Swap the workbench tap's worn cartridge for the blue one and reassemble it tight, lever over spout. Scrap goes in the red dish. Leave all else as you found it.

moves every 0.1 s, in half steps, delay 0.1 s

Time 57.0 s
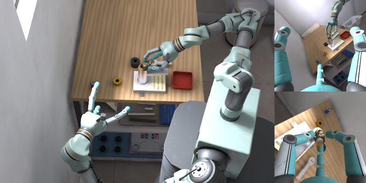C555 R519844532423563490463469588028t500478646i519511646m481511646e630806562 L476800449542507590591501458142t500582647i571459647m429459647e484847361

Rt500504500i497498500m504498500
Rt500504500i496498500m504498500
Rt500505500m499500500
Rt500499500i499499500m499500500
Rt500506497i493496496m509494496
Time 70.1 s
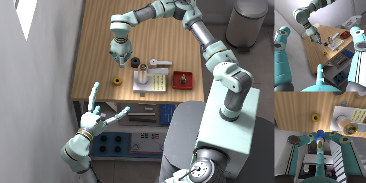C555 R492837530500600500592500461018t500484646i514508646m484509647e557779558 L476800449542507590591501458142t500582647i571459647m429459647e484847361

R614490510499458498500
R599498507499456498500t500515493i484491491m518487489
R575508505500460500500t500516492i482490489m520486487
R548518502502466499500t500512495i488493494m515489492
R525518500502476499500
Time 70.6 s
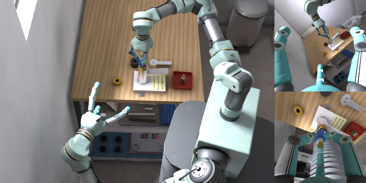C555 R511837532500600500600500490018t500484646i514509646m484509647e574780564 L476800449542507590591501458142t500582647i571459647m429459647e484847361

hold
R504502498499494498500i487493493
R501498497
hold
hold
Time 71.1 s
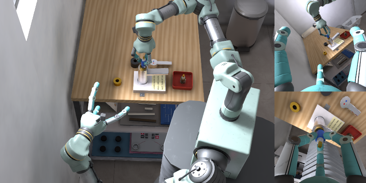C555 R512839532501600500600499497019t500483647i515509646m484509647e575781564 L476800449542507590591501458142t500582647i571459647m429459647e484847361

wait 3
R500498496
hold
hold
R501496497
hold
hold
R501500497499500503500t500517491i482489489m520485487
R501506497498500505500t500519490i479488487m523484485
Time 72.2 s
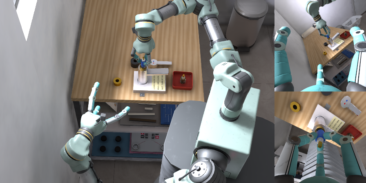C555 R512839532500600500600500497018t500483647i514509646m484509647e574781564 L476800449542507590591501458142t500582647i571459647m429459647e484847361

R503514496497500506500i479488486m523484484
R503518496
R503522496
R501522497i480488487
R502524499
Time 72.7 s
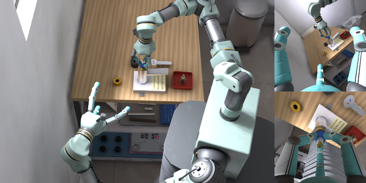C555 R512843532498600498600502497018t500484647i514508646m484509647e576784565 L476800449542507590591501458142t500582647i571459647m429459647e484847361

R502524499
R502522499
R501518497
R501518497t499522487i478487485m526482481
Rt499518490i482489489m521486486
